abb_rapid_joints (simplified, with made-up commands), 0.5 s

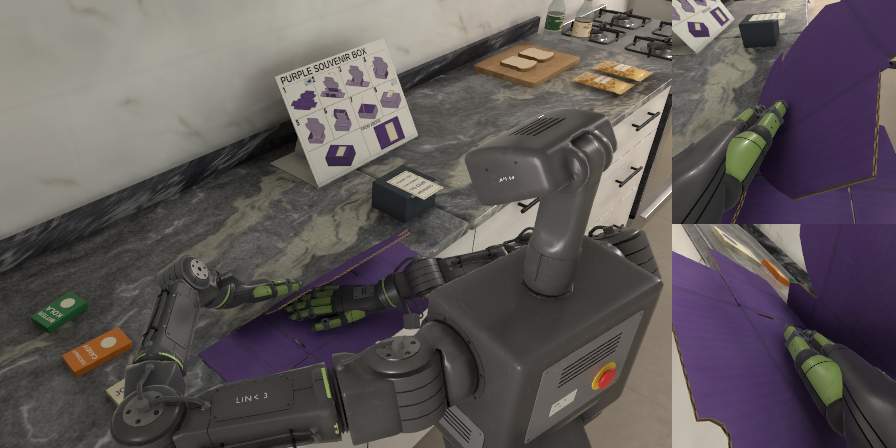R joints 51 26 -78 119 21 -52 42, 396 91 864, 21 29 -93, 55 75 36, 30, tips 55 104 74, 27 143 97, 4 154 102, -18 145 98, -40 123 85. L joints 70 66 -73 100 123 -67 -20, 405 209 942, -41 -28 -87, -57 82 0, 31, tips 58 -103 75, 27 -144 96, 4 -153 102, -18 -145 97, -39 -123 85. Torso joints 389. Base. Camera -355 589 1759, 68 -46 -57, -55 -83 0
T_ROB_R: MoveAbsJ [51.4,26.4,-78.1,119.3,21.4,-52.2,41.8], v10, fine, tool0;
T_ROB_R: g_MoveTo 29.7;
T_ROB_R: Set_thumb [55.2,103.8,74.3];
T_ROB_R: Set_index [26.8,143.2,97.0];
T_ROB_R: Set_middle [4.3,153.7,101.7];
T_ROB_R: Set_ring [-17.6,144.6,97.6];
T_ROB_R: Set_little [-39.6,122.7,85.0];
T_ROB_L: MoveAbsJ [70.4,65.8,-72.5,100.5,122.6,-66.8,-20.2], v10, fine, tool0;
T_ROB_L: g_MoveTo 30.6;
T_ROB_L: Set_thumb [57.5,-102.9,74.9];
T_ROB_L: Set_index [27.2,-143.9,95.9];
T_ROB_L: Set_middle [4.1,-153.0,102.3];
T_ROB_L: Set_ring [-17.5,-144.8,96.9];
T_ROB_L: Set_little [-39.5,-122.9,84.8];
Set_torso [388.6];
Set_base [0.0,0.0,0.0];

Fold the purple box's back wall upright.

T_ROB_R: MoveAbsJ [51.9,26.2,-78.5,118.8,22.8,-53.0,41.5], v10, fine, tool0;
T_ROB_R: g_MoveTo 26.0;
T_ROB_R: Set_thumb [54.8,103.9,74.4];
T_ROB_R: Set_index [26.8,142.1,99.1];
T_ROB_R: Set_middle [4.3,147.4,108.5];
T_ROB_R: Set_ring [-17.6,143.5,99.7];
T_ROB_R: Set_little [-39.7,122.4,85.6];
T_ROB_L: MoveAbsJ [68.5,66.5,-72.2,102.2,119.7,-64.6,-26.7], v40, fine, tool0;
T_ROB_L: g_MoveTo 29.2;
T_ROB_L: Set_thumb [54.7,-104.0,75.0];
T_ROB_L: Set_index [27.0,-143.3,96.6];
T_ROB_L: Set_middle [4.1,-152.8,102.7];
T_ROB_L: Set_ring [-17.5,-145.2,97.1];
T_ROB_L: Set_little [-39.5,-123.0,84.7];
Set_base [0.2,0.1,0.0];
